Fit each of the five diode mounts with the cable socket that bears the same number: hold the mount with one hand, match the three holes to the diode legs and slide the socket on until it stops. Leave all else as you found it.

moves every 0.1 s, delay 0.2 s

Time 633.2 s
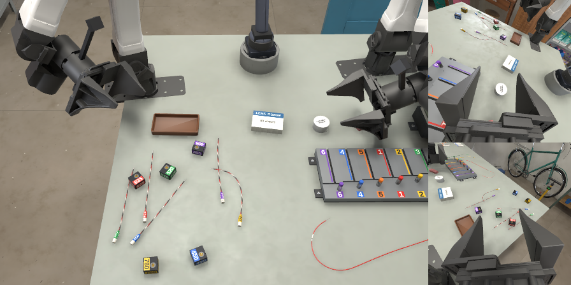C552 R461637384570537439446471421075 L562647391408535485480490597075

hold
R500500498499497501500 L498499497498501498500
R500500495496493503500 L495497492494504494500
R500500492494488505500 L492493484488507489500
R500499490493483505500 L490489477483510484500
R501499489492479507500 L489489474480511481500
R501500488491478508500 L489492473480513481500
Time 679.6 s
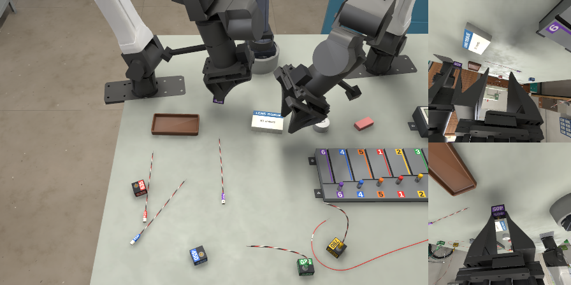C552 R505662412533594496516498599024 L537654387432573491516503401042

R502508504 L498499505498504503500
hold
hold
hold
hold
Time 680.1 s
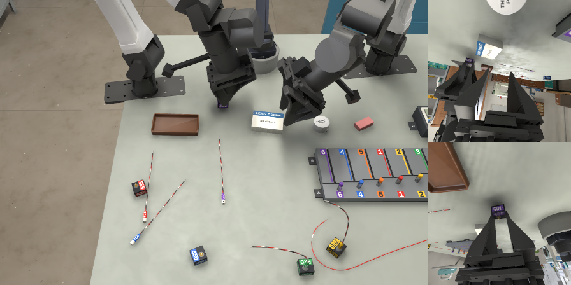C552 R507667414535594502496499600024 L536656392428569497505500400042

hold
R501505501501499499500
R502507499
R502509499500499498500
R502509499500499498518
R501507500500499498500
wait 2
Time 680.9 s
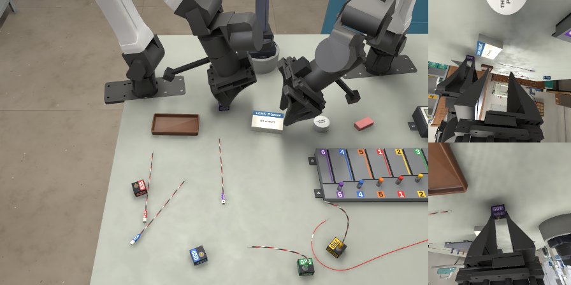C552 R508670414537593502496499600033 L536656392428569497505500400042

R500501500
R499492500500500499500
R498482498500500498500
R496472494499505498500
R496468486499512499500
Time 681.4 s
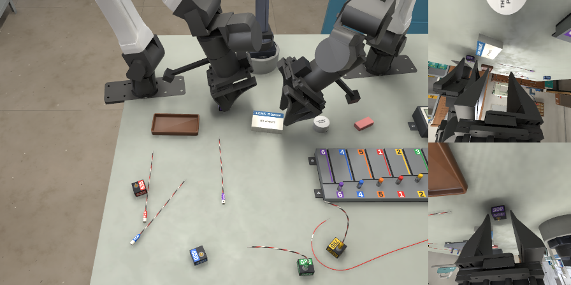C552 R507669414537593502496499600042 L536656392428569497505500400042

R496473474499524501500
R498480462500535503500
R500488453500542503500
R501493447499543502500 L497496502
R501498443498545501500 L491492505498501501500
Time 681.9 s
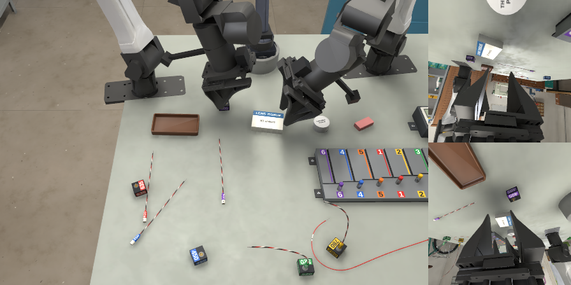C552 R506658403534593489532500595042 L536656392428569497505500400042

R502501440497545500500 L482490512498500501500
R501504435496546498500 L469496526499500500500
R501507430494546497476 L458505539500500499500
R499512431492543496500 L456514543500500499500
R499516436491538495500 L461524539
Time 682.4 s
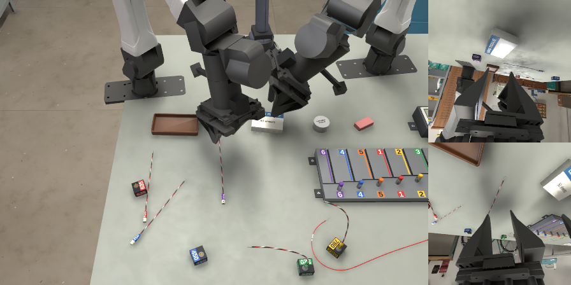C552 R506659375515593467588502547040 L528655400429570498504501400042

R498515451492529496500 L473525529501499499500
R499511464493520497500 L482521520501499499500
R500505479495511498500 L491513511
R501501488497505499500
hold
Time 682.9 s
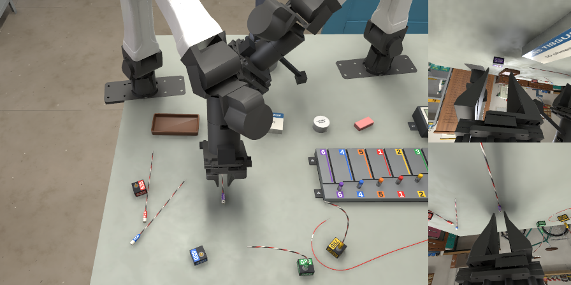C552 R506666353501588453600499499018 L512661414428570497504501400042

hold
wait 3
R499507495499502501500 L498509501
R497514496 L496514501
R496518495499502501500 L493519500
R496519497500501502500 L492520500500500500500
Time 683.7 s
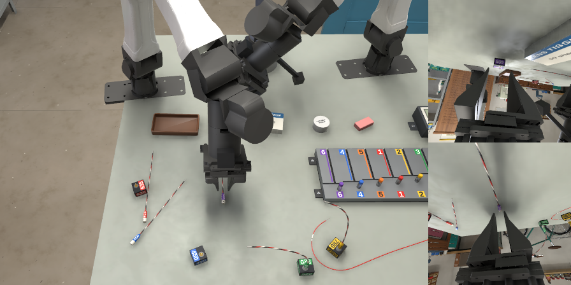C552 R506667351500588452600499497018 L511663415428570498504501400042

R496517499 L493518500
R495513501502500502500 L496514501
R495510502 L498509501500499499500
R495510503502500502482 L500507501500499499460
L500506501500499499460
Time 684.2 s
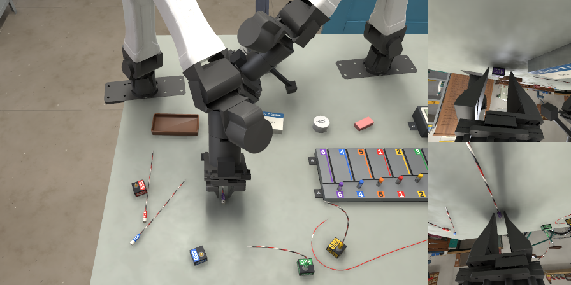C552 R506672350500587451600499497018 L508668415428569498503500400042

L500505501500499499469
hold
R494508503
R496498500501500501500
R498485497499501500500
R500471498500502496500
R504457498500505490500 L500504501
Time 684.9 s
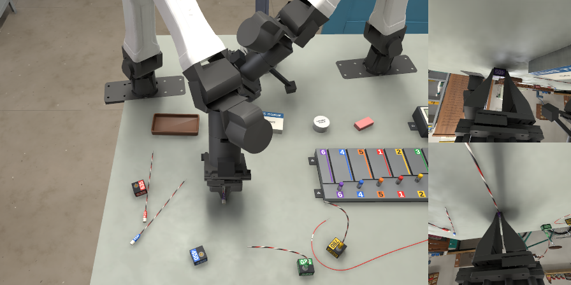C552 R506672351500588452600499497006 L507669415428569497504500400024

R507446500502510481500 L499494498500499500500
R508442505505515473500 L499481493498499502500
R507443509508518468500 L502465482494498504500
R507445512511520465500 L505451468489496508500
R507448514514520465500 L508447456484495511500
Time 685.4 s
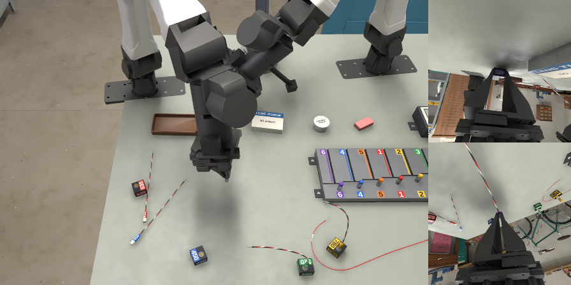C552 R508652353516589457595474481006 L508667414429570497504500400024

R506451515517519466500 L511451450481494511500
R505457516519518467500 L512456446479493510500
R505462516521517468500 L513460441477493510500
R506472513519514473500 L513468440477493508500
R508484511517512478500 L514475440478492506500
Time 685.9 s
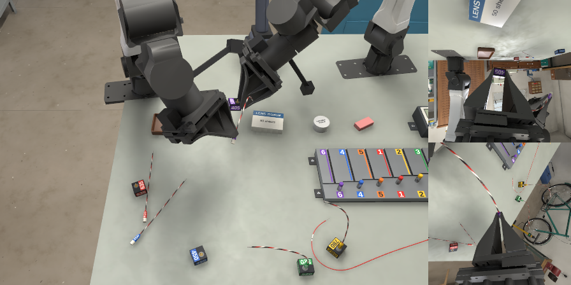C552 R510631359553580471557442442006 L514647392422556473515475404024

R516500508512508486500 L515480441478491505500
R523511505507504493500 L515486443478491505500
R522513502503502498500 L513494454482493503500
R518510502 L510500468487495501500
R510508501 L505501482
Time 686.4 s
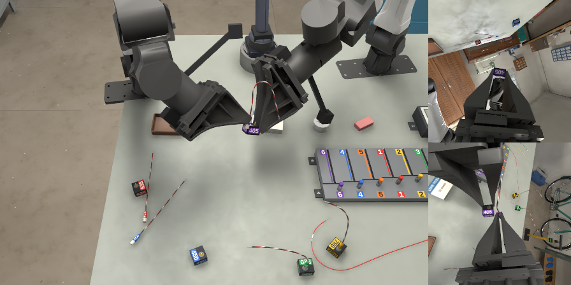C552 R518628363569569478532444423006 L521636364423533446530445423024

hold
hold
hold
L501501496
hold
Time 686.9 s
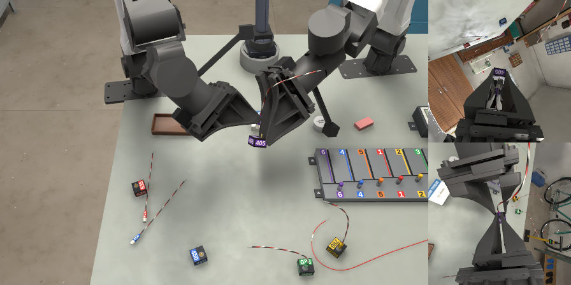C552 R521628363569569478532444424006 L523636359424529442532439427024

hold
hold
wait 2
R501504499502501500500 L498497498497501501500
R501501499502501499500 L495493500496503502500
R501499500 L493491501496504503500
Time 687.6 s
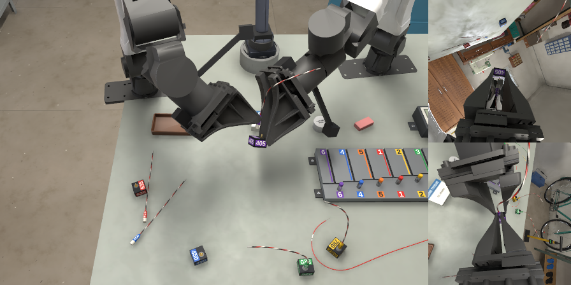C552 R521628363569569478531444423006 L523636359424529442532439427024

R502497500501500498500 L493491501497505503500
R502496500 L494492501
R502496500501500498500 L495493501497503502500
hold
hold
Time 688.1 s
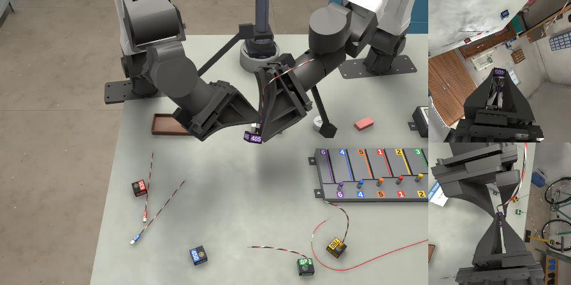C552 R521628363570568478530444423006 L520634360420526445530438427024

L497494499
hold
hold
L498494499
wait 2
R500498499500501500500 L498495499497501501500
R500499498499501500500 L498495499497501500500
R499499497499501501500 L499495498
R499500497
R497502495499502502500 L496491500497501502500
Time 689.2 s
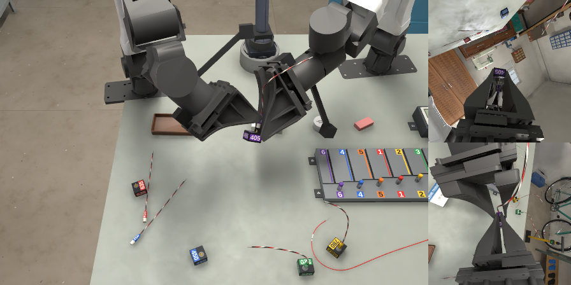C552 R521628363570568478530444423006 L520633360420525446530437428024

R496505495499503503500 L495486501495502503500
R495505494499502504500 L495484500494503502500
R495506494498502504500 L495482500493503502500
R495506493500504503500 L494481500495502505500
R495507491502507503500 L493481501498501507500
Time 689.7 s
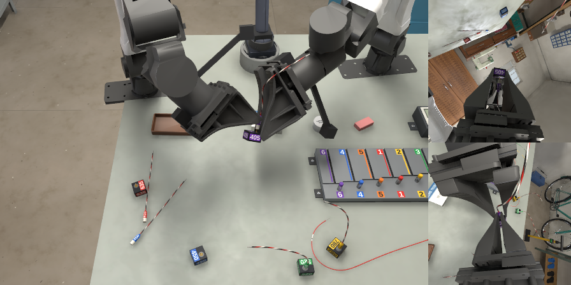C552 R520628363568569477531444423006 L520632360419524446528436429024

R494509492500505505500 L492478502498502508500
R492510492497501506500 L492476502497503508500
R492510492496501506500 L492476502496503507500
R493510492
hold
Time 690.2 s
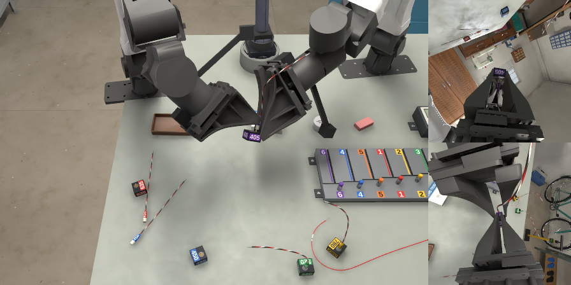C552 R520629363568569477531444423006 L520632360419524446530438427024

L492476501
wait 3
R489516485500507507500 L488466502492504510500
R484523478502511509500 L485455503490506513500
R478530473501514512500 L482441506486508516500
R473535470500516516500 L479429509483510518500
R473535471500515517500 L479427510483510518500
hold
hold
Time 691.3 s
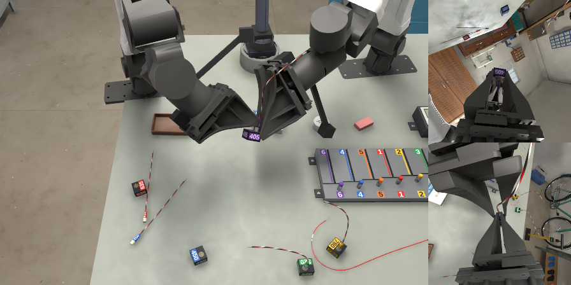C552 R520629361567570476529445422006 L519631360419522446531439428024

R475534473499514516500 L480431509
R482526479500510511500 L484448505487507513500
R489518486500507507500 L488465502491505509500
R490517487500506506500 L489468502492504509500
R490517487 L489468501
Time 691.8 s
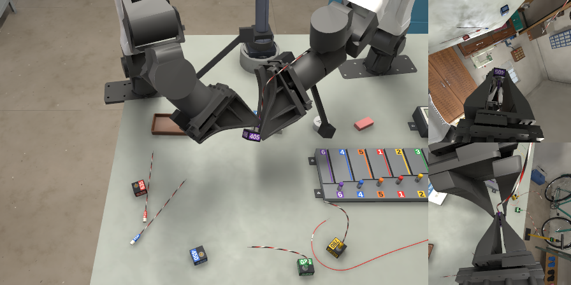C552 R520629361567570476529445422006 L519632360419523446531439427024

hold
hold
R499505495500502502500 L497488500497501503500
R506494503500498497500 L504505498501499499500
R506493503499497497500 L504506499502499499500
